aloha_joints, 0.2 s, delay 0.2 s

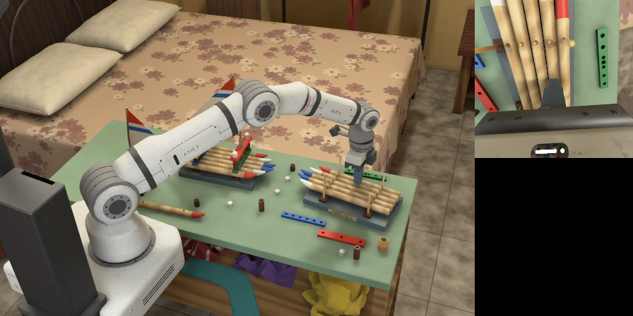R joints 33 68 52 0 59 -119, 666 -397 69, 0 0 -100, 100 -7 0, 0. Torso joints 568. Camera -648 -779 1154, 69 42 -59, 48 -87 -6
[0.580, 1.195, 0.912, -0.001, 1.032, -2.078, 0.00, 0.568]

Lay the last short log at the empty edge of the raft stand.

[0.580, 1.183, 0.917, -0.001, 1.039, -2.078, 0.00, 0.568]
